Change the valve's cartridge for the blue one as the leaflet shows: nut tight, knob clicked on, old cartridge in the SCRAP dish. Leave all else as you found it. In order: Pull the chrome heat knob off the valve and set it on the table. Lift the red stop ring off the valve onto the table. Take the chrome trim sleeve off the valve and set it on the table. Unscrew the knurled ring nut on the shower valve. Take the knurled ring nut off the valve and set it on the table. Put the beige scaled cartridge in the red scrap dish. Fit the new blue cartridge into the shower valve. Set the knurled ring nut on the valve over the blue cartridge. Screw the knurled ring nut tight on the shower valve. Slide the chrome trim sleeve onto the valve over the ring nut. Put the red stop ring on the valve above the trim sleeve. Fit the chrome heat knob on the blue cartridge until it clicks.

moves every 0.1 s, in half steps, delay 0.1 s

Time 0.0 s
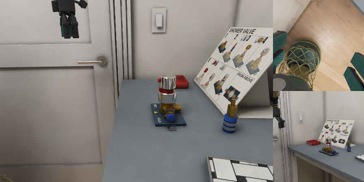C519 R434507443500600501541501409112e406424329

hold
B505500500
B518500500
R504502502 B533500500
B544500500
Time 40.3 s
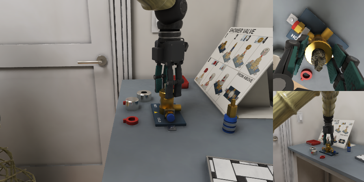C519 R524544388501600501559500419049e441449309

R498500502500388500500e516546466
R498500502500390500500
R498500502500392500500e513540473
R498500502500394500500
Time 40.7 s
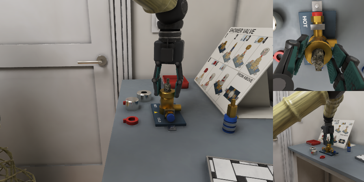C519 R524544388501600501599499489049e444458303

R498500500500394500500e510536479
R498500500500396500500
R498500500500396498500e510534483
R498498502500396498500
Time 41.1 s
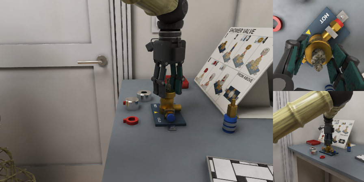C519 R524544388501600501578499563049e446465299

R498496502500396500500e508530485
R498496502500396500500
R498494502500396500500
R498494502500394498500e505524489
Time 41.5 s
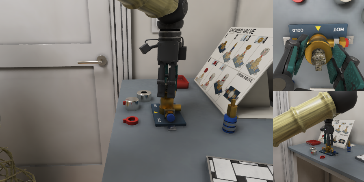C519 R524544388501600501510499599049e447471296

R498492502500394498500
R498492500500396500500
R500496500500416500500e507518495
R500498502500456500500
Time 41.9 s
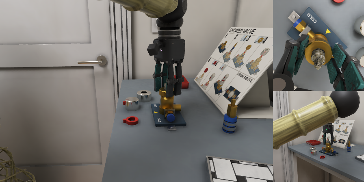C519 R524543388501600501438500578049e448475294

hold
R498498502
hold
R500492500
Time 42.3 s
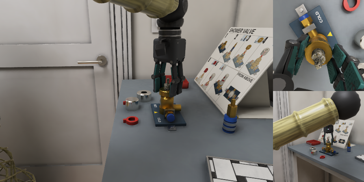C519 R524543388501600501429500571049e449475294

R500476500
R498456502
R498438502
R493432491498504500500e487484494
